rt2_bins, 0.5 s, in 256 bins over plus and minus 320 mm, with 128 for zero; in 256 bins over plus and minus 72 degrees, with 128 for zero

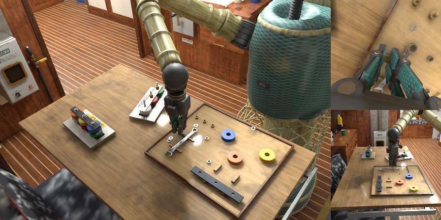R 650 -40 900, 0 0 -100, -39 92 0, 11. Camera 1128 587 1653, -43 -63 -64, -78 62 -9

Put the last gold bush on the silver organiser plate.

0 132 98 157 128 128 141 237
